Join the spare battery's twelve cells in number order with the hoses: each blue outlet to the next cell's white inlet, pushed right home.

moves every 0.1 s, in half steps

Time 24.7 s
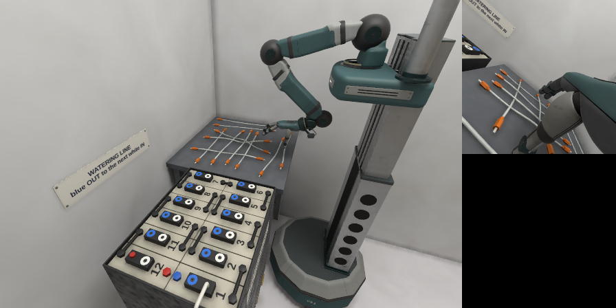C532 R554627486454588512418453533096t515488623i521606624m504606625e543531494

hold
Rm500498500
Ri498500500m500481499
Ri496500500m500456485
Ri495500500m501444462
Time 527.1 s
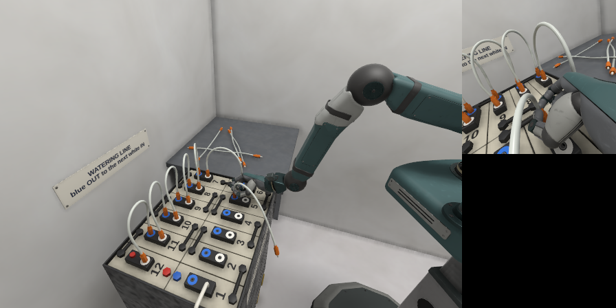C532 R501639405419549468463499593000t518539604i519556606m506545563e585534386

R500538491
R500542491
R502542492
hold
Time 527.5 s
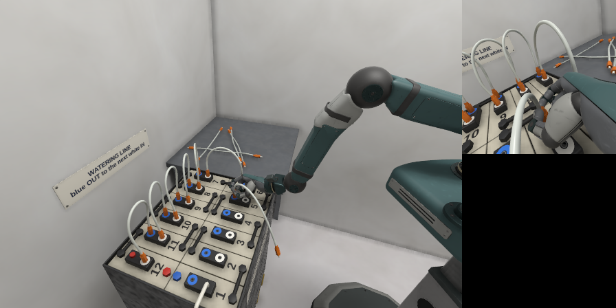C532 R500640405418548468462498593000t519539603i519557605m506545563e584536386

hold
hold
R502524496
R499512497
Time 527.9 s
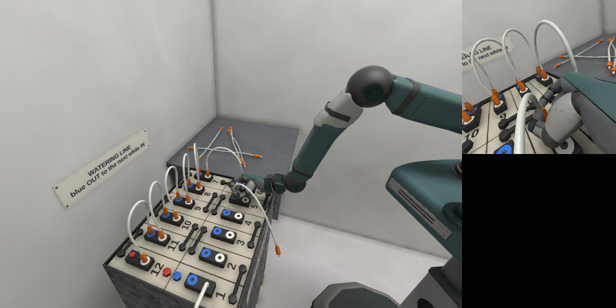C532 R500640405419549468462499593000t518539603i519556605m506545563e584535386

R496510498t503523486
R497514496
R497522496
R498532495498500499500
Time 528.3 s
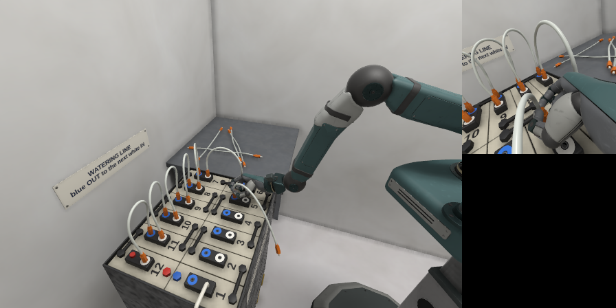C532 R500640405419549468462499593000t518539603i519556606m506545563e584535386

R501540494
R502546492
R502546492
Rt503523487i505476486
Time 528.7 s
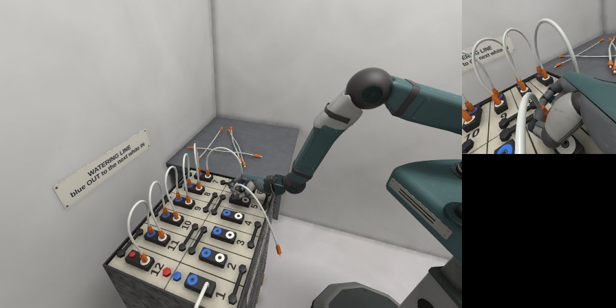C532 R500640405419548468462498593000t519540602i519556604m506545563e584537386

hold
hold
R499526497
R496512503
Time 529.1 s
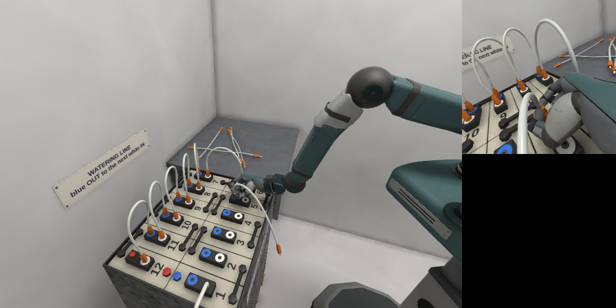C532 R500640405419549468462498593000t519539602i519556605m506545563e584536386

R496510503
R496514500
R496524498i505476484
R497534496t503524485
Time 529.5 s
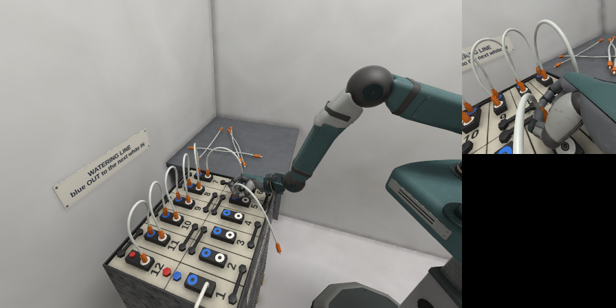C532 R500640405419549468462499593000t519539603i519556606m506545563e584535386

R498542495
R499550493
Rt503524486i505477485
R501548494t503523487
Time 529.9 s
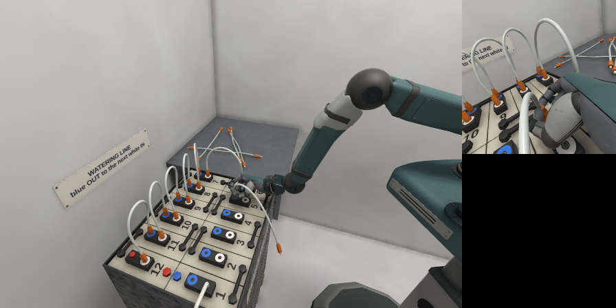C532 R500641405418548468462498593000t519539602i519556604m506545563e584537386

Ri505477487
hold
hold
hold
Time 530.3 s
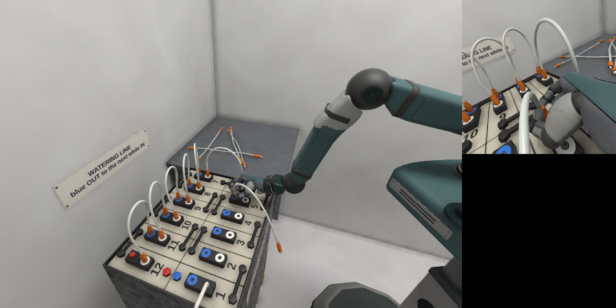C532 R500641405419549468462497593000t519539601i519555604m506545563e584537386

hold
hold
hold
hold
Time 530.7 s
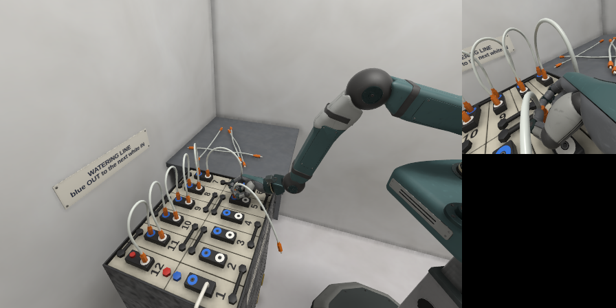C532 R500641405419549468462497593000t519539601i519555604m507545563e584537386

hold
hold
hold
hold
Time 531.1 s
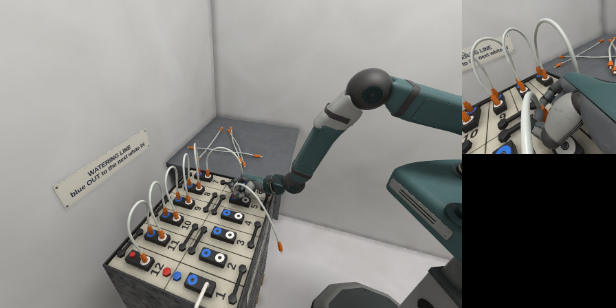C532 R500641405419549468462497593000t519539601i519555604m507545563e584537386

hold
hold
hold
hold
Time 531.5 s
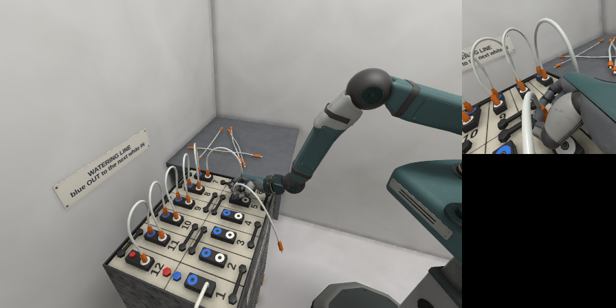C532 R500641405419549468462497593000t519539601i519555604m507545563e584537386

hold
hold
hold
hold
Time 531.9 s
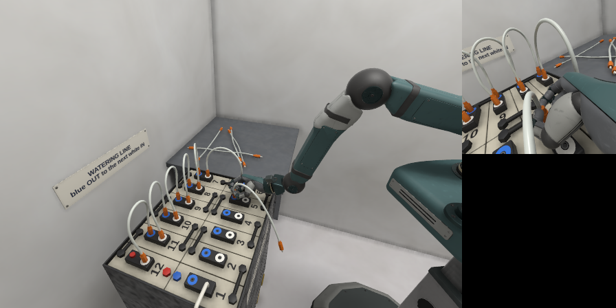C532 R500641405419549468462497593000t519539601i519555604m507545563e584537386

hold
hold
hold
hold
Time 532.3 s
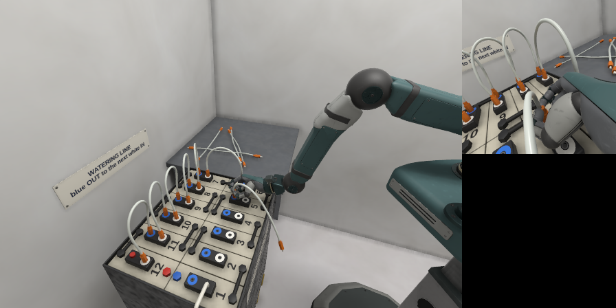C532 R500641405419549468462497593000t519539601i519555604m507545563e584537386

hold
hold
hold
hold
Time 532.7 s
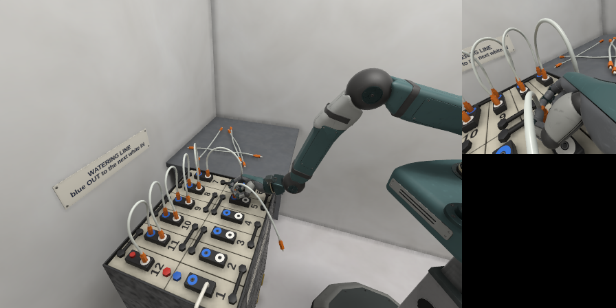C532 R500641405419549468462497593000t519539601i519555604m507545563e584537386

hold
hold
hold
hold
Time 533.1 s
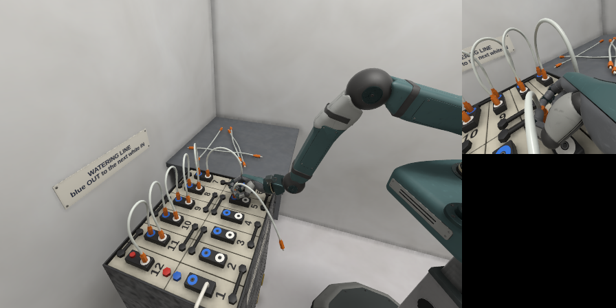C532 R500641405419549468462497593000t519538601i519555604m507545563e584537386

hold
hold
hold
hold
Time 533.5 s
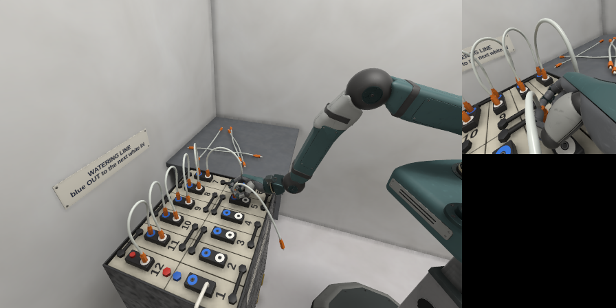C532 R500641405419549468462497593000t519538601i519555604m507545563e584537386

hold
R500546491
hold
hold
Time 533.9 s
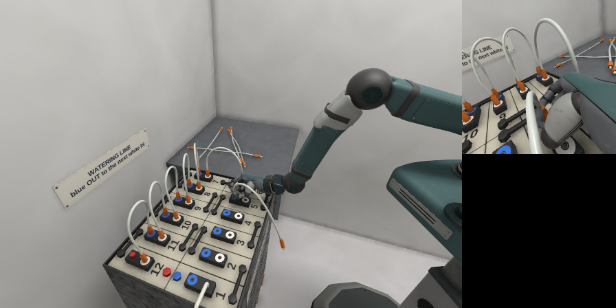C532 R500641405419549468462497593000t519539601i519555604m507545563e584537386

hold
hold
hold
hold
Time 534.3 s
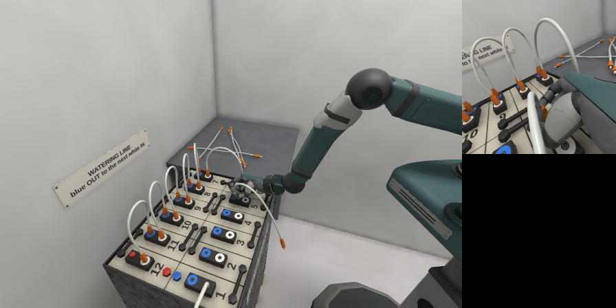C532 R500641405419549468462498593000t520539601i519555603m507545563e584537386

hold
hold
hold
hold
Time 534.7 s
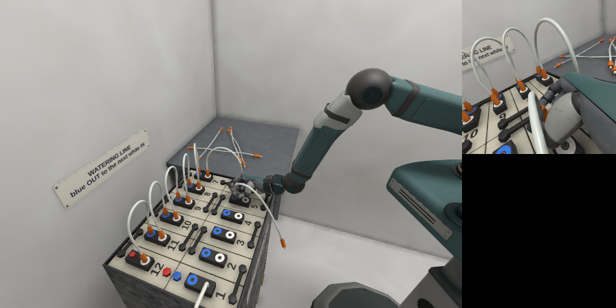C532 R500641405419549468462498593000t520539601i519555603m507545563e584537386

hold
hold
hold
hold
